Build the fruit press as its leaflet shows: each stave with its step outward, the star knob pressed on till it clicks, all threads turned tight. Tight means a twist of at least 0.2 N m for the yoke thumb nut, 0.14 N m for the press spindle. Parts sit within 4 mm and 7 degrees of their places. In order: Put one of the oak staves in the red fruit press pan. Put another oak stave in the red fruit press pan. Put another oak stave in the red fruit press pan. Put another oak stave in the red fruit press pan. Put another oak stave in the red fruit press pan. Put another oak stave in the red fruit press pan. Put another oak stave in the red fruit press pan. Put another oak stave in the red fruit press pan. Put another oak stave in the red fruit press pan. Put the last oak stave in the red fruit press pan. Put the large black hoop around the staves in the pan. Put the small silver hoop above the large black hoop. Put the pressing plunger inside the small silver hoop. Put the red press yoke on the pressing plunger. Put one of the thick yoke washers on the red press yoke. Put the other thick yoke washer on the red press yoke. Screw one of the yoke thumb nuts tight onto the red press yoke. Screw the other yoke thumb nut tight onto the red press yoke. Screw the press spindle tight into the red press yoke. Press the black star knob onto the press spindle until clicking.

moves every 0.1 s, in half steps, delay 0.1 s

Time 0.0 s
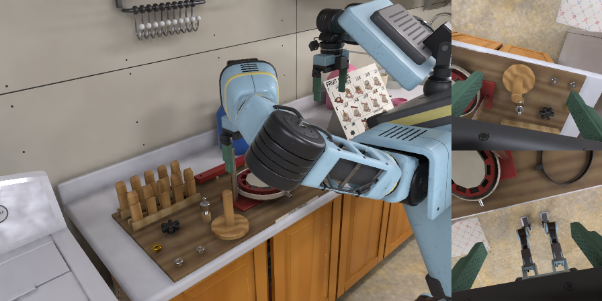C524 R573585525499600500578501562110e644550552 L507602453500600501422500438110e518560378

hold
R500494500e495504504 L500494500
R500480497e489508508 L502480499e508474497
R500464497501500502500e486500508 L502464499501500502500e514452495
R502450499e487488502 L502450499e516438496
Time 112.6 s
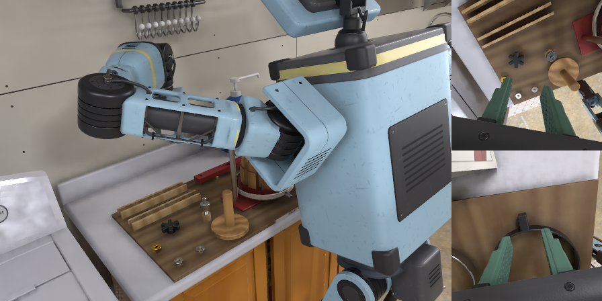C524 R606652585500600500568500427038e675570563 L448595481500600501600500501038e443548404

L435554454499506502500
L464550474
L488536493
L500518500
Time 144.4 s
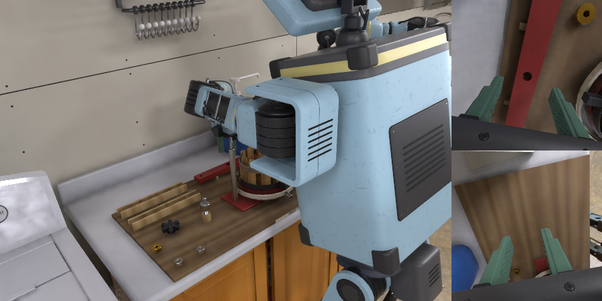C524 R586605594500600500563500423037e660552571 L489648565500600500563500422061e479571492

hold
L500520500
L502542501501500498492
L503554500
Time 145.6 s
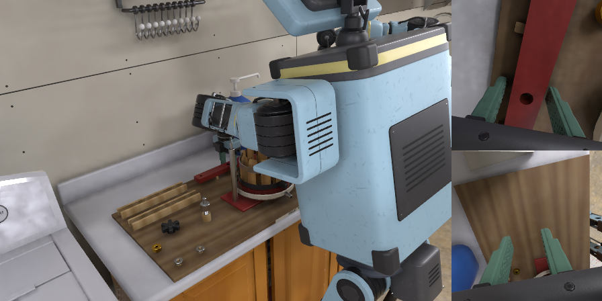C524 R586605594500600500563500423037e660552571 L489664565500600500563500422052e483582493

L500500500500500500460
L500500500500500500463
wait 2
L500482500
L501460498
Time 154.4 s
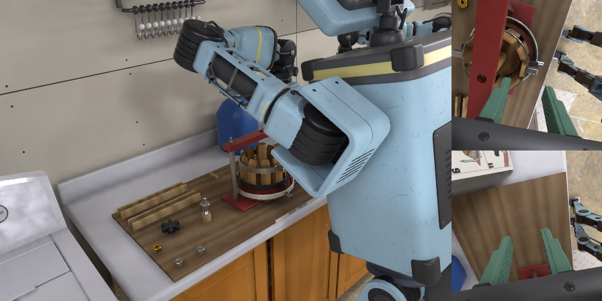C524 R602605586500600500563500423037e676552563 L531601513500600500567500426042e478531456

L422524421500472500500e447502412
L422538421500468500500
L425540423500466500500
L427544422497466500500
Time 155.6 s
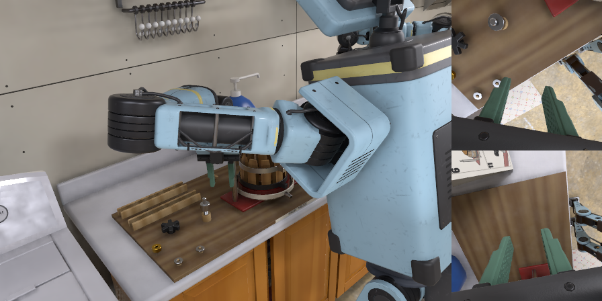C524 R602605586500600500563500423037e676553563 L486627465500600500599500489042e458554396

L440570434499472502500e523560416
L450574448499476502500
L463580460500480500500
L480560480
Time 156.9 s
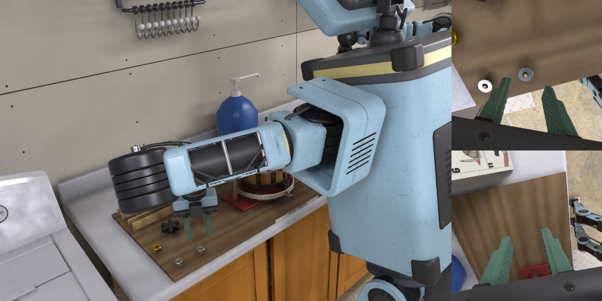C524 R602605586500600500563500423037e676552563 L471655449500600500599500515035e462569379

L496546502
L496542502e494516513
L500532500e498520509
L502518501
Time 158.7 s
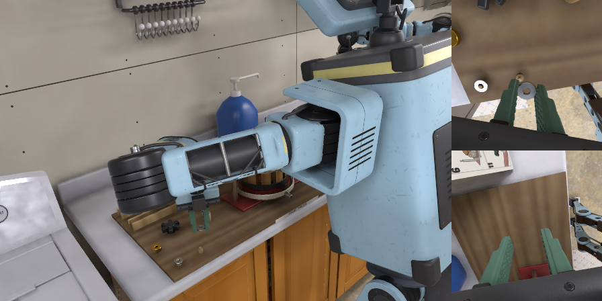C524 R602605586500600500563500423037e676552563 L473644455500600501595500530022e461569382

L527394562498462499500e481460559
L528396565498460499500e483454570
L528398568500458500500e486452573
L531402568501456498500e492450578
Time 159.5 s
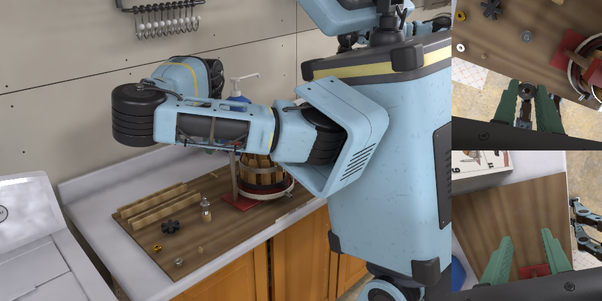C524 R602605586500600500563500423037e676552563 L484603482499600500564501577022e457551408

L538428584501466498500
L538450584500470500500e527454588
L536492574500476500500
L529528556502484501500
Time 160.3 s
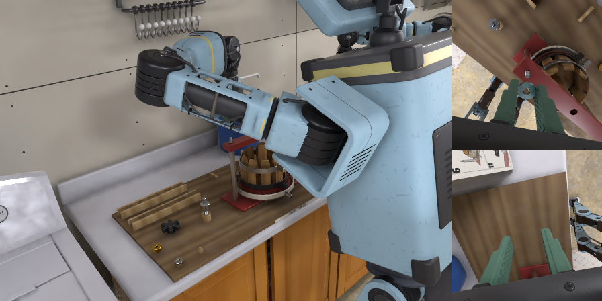C524 R602605586500600500563500423037e676552563 L495596506500600499538501593022e463541437

hold
L500500500
hold
hold
L499518502
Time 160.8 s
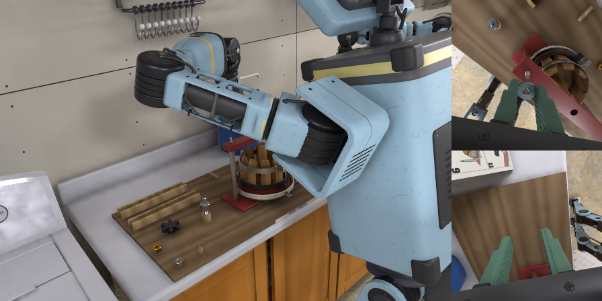C524 R602605586500600500563500423037e676552563 L495596506500600500538500593022e463542436

L499538502
L499546502
L499540502
L499526502
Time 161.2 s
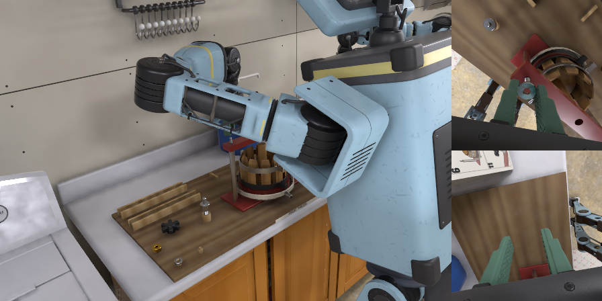C524 R602605586500600500563500423037e676552563 L495604506500600500538500593022e462545437

hold
hold
hold
L500502500
L501504498
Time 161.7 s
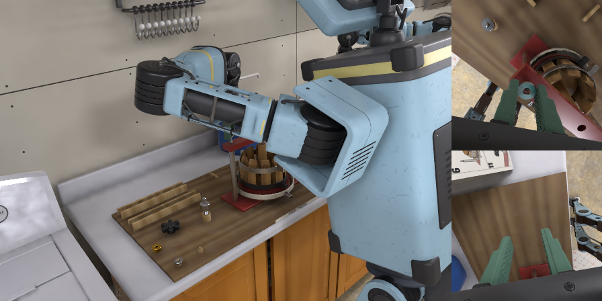C524 R602605586500600500563500423037e676552563 L495606506500600500538500593022e461547437

L503506500
L503508500
L502508501
L500508500
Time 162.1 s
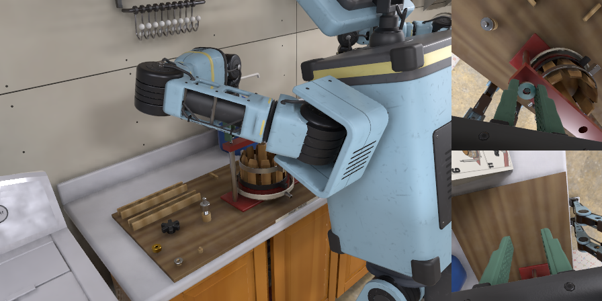C524 R602605586500600500563500423037e676552563 L495608506500600500538500593022e461547437

L500508500
L500510500
L498512499
L498512499
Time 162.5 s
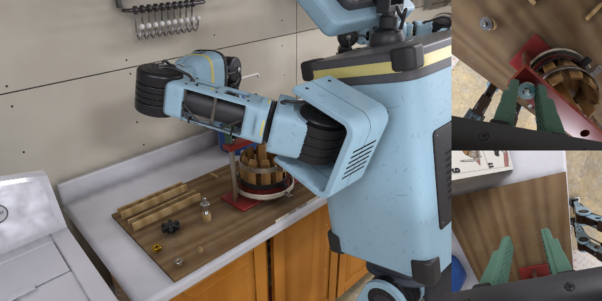C524 R602605586500600500563500423037e676552563 L495609506500600500538500593022e461548437

L498510499
L500508500
L500506500
hold
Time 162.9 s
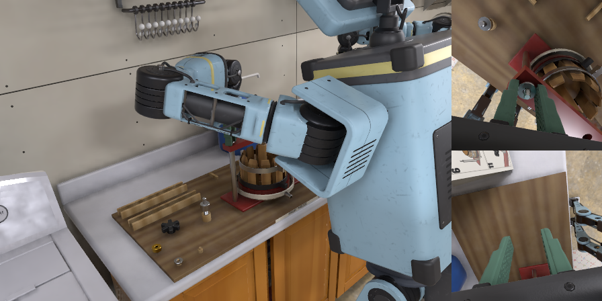C524 R602605586500600500563500423037e676552563 L495611506500600500538500593022e461549438

hold
L500500500
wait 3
L500500500500500500512
hold
hold
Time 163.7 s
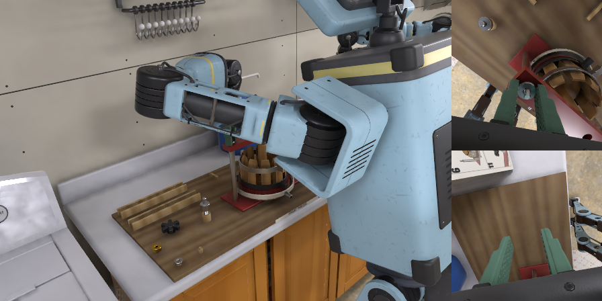C524 R602605586500600500563500423037e676552563 L495611506500600500538500593023e461549438

hold
hold
hold
L497484498
L493468489500500500508
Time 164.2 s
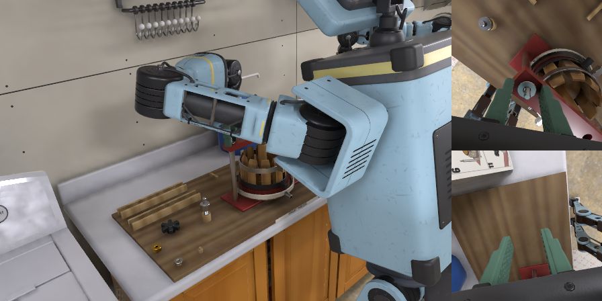C524 R602605586500600500563500423037e676552563 L495610506500600500538500593034e461549437

L479458463500502500500
L464462433500504500500
L451486413500508500500
L448516405497514500500
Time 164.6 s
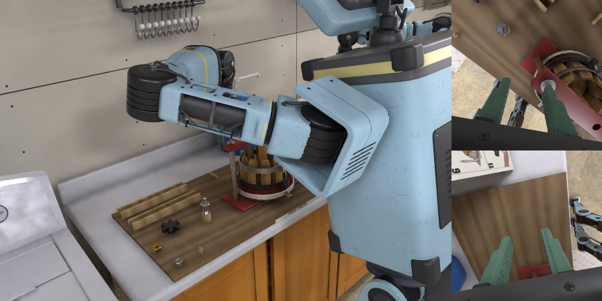C524 R602605586500600500563500423037e676552563 L488603493500600501541500591042e458548423

L448538408497518500500
L450548412500520500500e497534398
L451552413500520500500
L451554413499522502500
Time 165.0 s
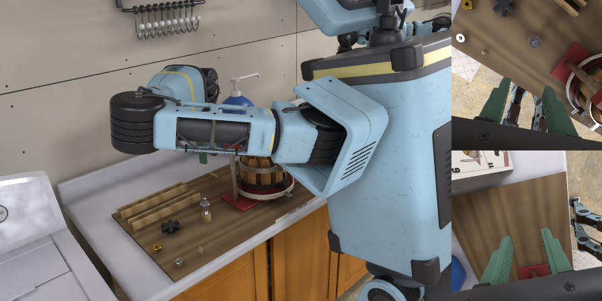C524 R602605586500600500563500423037e676552563 L477613474500600500553500585042e457556400

L452560416499524502500
L452560419500524500500
L453562417500522500500
L455566418499522502500
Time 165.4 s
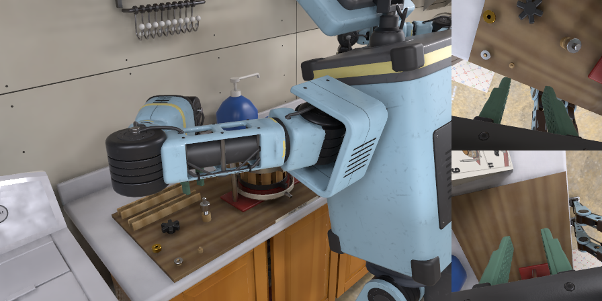C524 R602605586500600500563500423037e676552563 L467626456500600500567499574042e462565379

L457570423499520502500
L459574429499518502500
L466578443499516502500
L477578459500514500500
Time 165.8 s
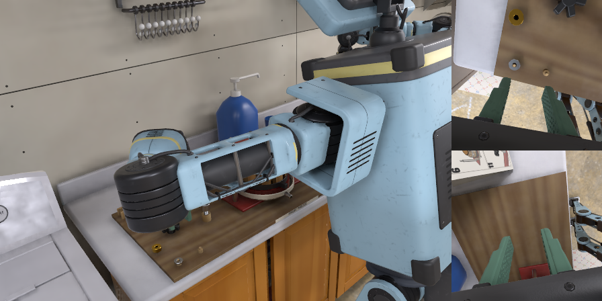C524 R602605586500600500563500423037e676552563 L460640442500600500576500565042e467569368

L487560477
L496536492
L500516500
hold
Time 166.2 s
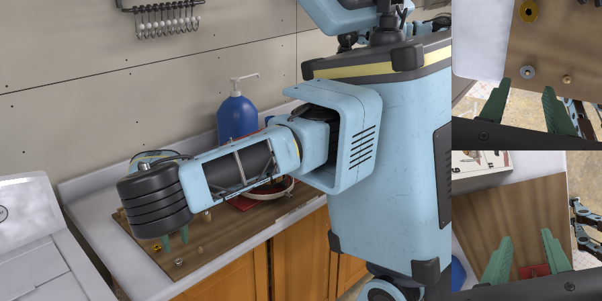C524 R602605586500600500563500423037e676552563 L457651438500600500579500561042e469571366

hold
hold
L498516503
L498534503500502500492
L498544503
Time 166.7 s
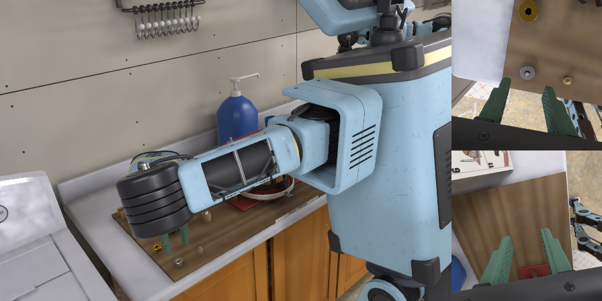C524 R602605586500600500563500423037e676552563 L457652438500600500579500562042e468571367

L498546503
L499540502
L499532502
L500518500
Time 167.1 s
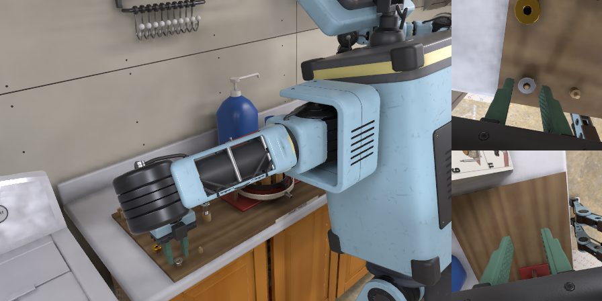C524 R602605586500600500563500423037e676552563 L457663439500600500579500561034e466572372

hold
hold
L502500501500500500466
hold
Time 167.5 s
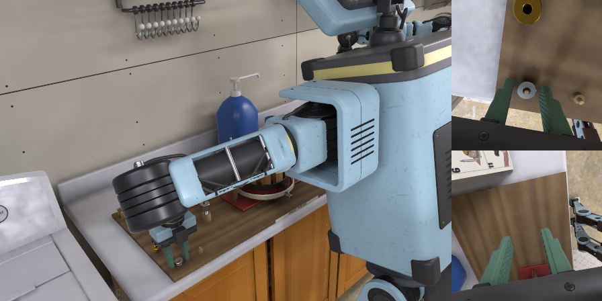C524 R602605586500600500563500423037e676552563 L457664439500600500579500561034e466572372

L500500500
hold
hold
hold
L500482500
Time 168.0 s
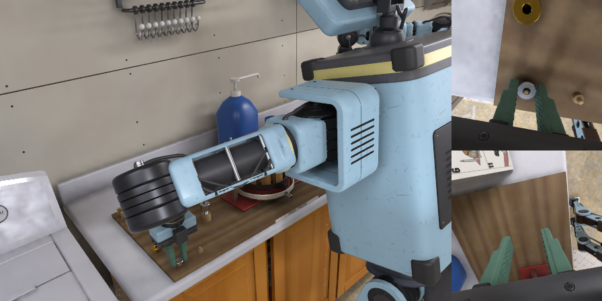C524 R602605586500600500563500423037e676552563 L457664439500600500579500561023e466572372

L503460505
L518436522
L536418541500502500500
L548416561500506500500e481482531
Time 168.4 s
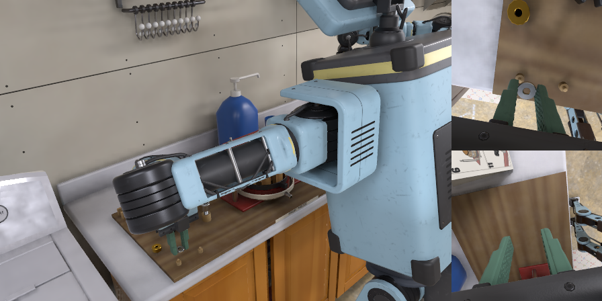C524 R602605586500600500563500423037e676552563 L459654442500600500579500561023e466571370

L557422570500506500500e472476555
L560428576500506500500
L565434576498506499500
L568438579500506497500
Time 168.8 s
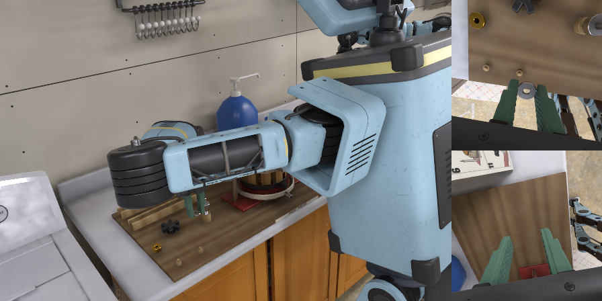C524 R602605586500600500563500423037e676552563 L473635459499600500582501557023e460565385

L569440580501508498500
L568442582501508498500e484458604
L568442582500508500500
L568444582500508500500
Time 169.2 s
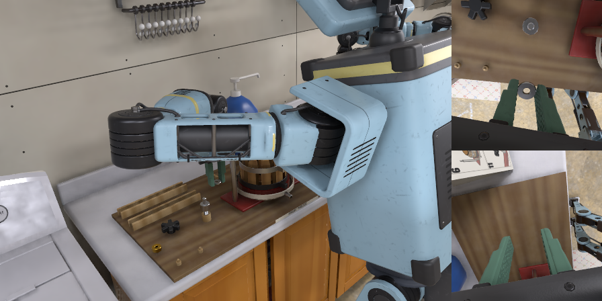C524 R602605586500600500563500423037e676552563 L486624474500600500585500552023e456560401

L568446582500508497500
L568446582501508498500
L570446583500508500500e528456606
L570448583500508500500e538456604
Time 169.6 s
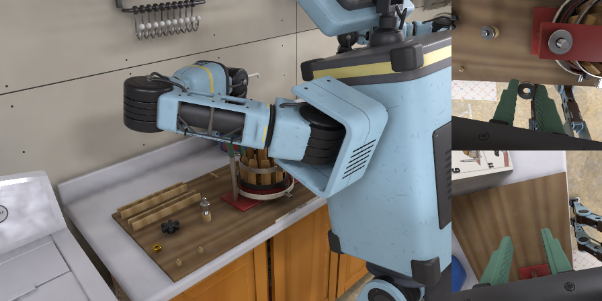C524 R602605586500600500563500423037e676552563 L502611494500600500589501546023e459549431

L570448583501508498500e543464597
L570450583501508498500e548470594
L570450583500508500500
L570448583502508501500
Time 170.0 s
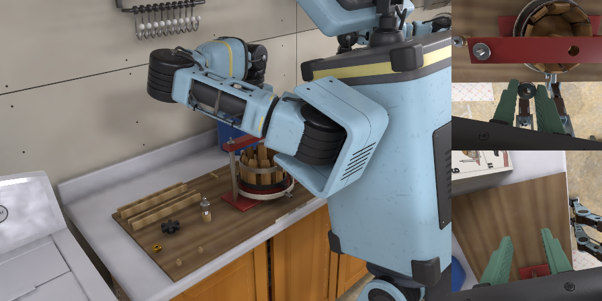C524 R602605586500600500563500423037e676553563 L515601510500600500591500542023e467543447

L570452583501508498500
L571454584501506498500
L571458584502506501500
L570470583502506501500
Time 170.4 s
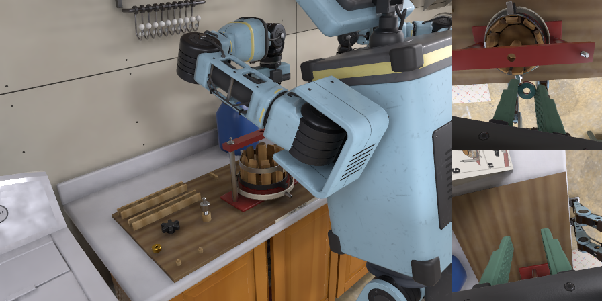C524 R602605586500600500563500423037e676552563 L530590528500600499593500537023e481538466

L566486578500504500500
L553518565500504500500
L538544548503504500500
L519546525503502500500
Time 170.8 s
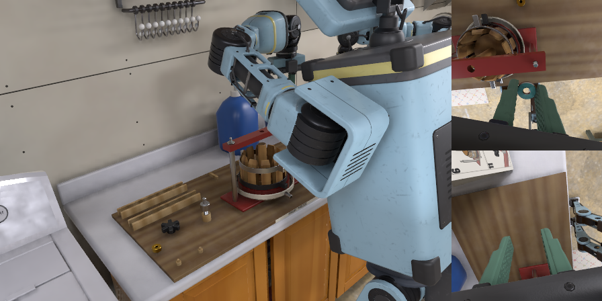C524 R602605586500600500563500423037e676553563 L544592545500600499594500533023e501541482

L504532508
L498518499
hold
hold
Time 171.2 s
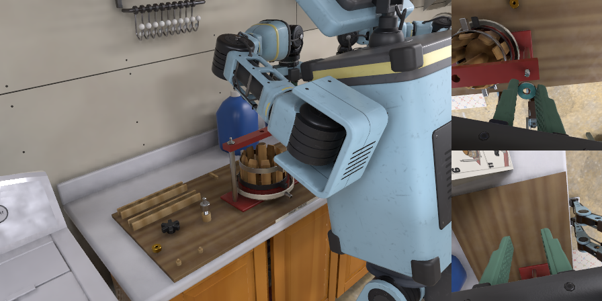C524 R602605586500600500563500423037e676552563 L545596546500600500594500533023e501543483

hold
L499518502
L499536504
L499544504
L498538506
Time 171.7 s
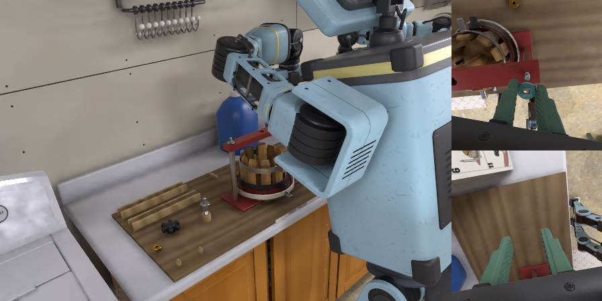C524 R602605586500600500563500423037e676553563 L545601546500600500594500533023e501546484

R500500500 L499524504
hold
hold
hold
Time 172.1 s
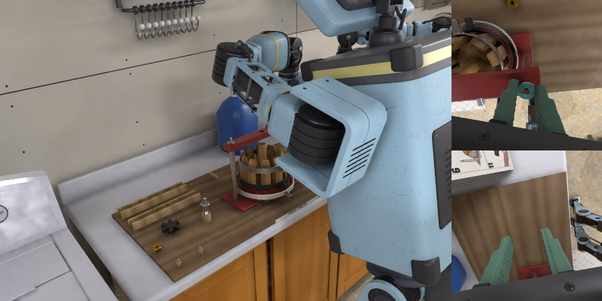C524 R602605586500600500563500423037e676553563 L544605547500600500594500533023e501547484

L501502498
L501506498
L500508497
L500508497
L500508500
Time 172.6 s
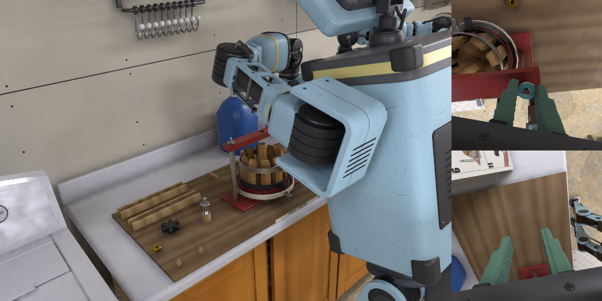C524 R602605586500600500563500423037e676553563 L545607547500600500594500533023e500548484

L500508500
L500508500
L500508500
L500510500
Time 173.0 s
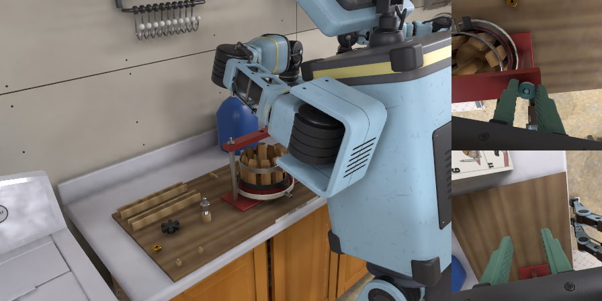C524 R602605586500600500563500423037e676553563 L545608547500600500594500533023e500549484

L500512500
L500510500
L500508500
hold
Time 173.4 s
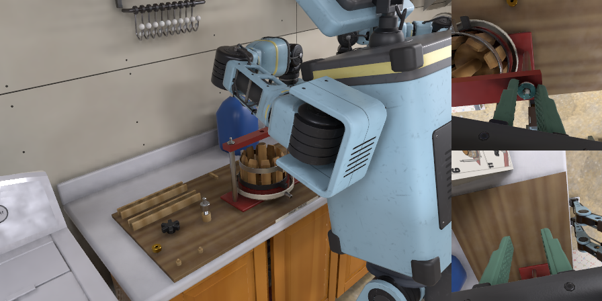C524 R602605586500600500563500423037e676553563 L545611547500600500594500533023e500550485

L500502500
hold
hold
L500500500500500500511
hold
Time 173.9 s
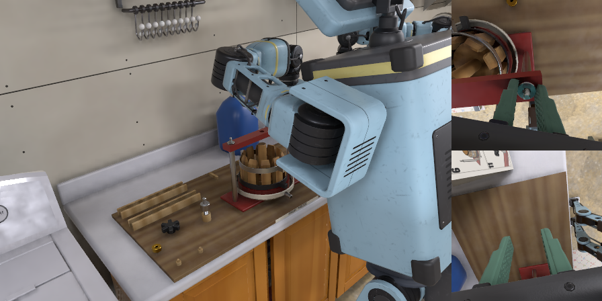C524 R602605586500600500563500423037e676553563 L545611547500600500594500533023e500550485

hold
hold
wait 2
L498480499
L493460489500498500510e494472488
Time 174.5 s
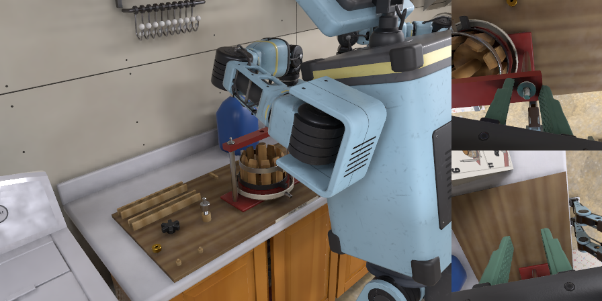C524 R602605586500600500563500423037e676553563 L544611546500600500594500533034e500550485

L471450462500494500500e465460467
L449452432500492500500
L433472414498492499500
L428488405498490499500
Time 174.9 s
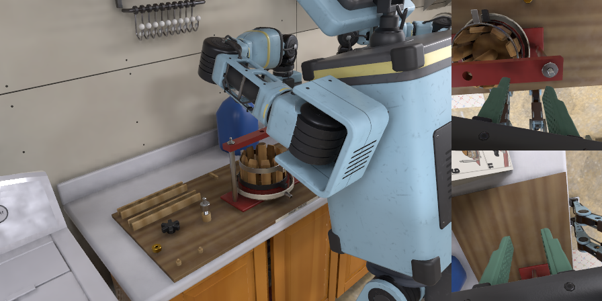C524 R602605586500600500563500423037e676552563 L537601537500600501593500537044e493543478

L424506402498490499500
L423514404499488502500
L419520408499488502500
L417524412498488499500e436512401
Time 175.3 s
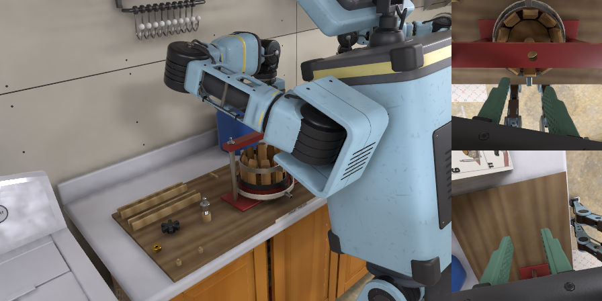C524 R602605586500600500563500423037e676552563 L519603514499600501589500545044e471542454

L413528413498488499500e442516396
L409530418499486502500e452520396
L410532424499486502500e459528394
L409534425497486500500e467530393
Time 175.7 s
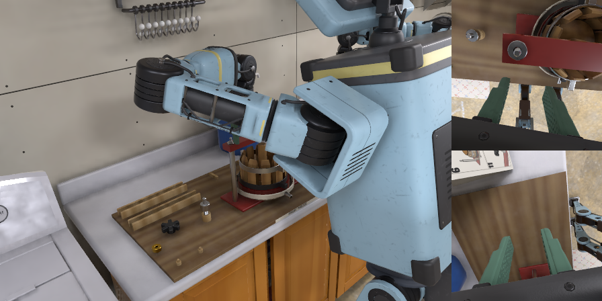C524 R602605586500600500563500423037e676552563 L500609496500600501584500554044e460547431

L407538427497486500500e476534395
L408538430500488500500e485534396
L405538433500488500500
L405542433499486502500
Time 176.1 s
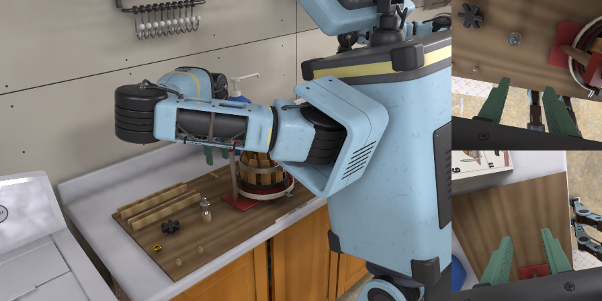C524 R602605586500600500563500423037e676552563 L480617480501600500578499562044e456554408

L405540433499486502500
L405544433499488502500
L407548437499488502500
L409552438499488502500
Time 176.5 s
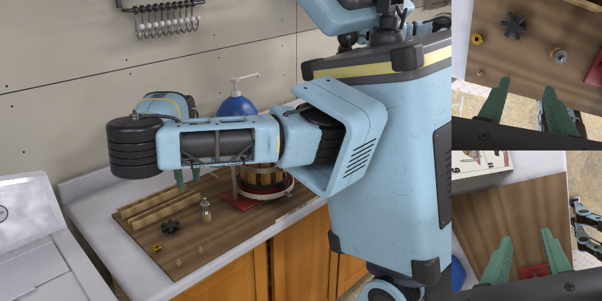C524 R602605586500600500563500423037e676552563 L460627466500600500572500569044e458562390

L412560441499490502500
L418568443502492501500e513516461
L433576452502492501500
L450578466499492502500
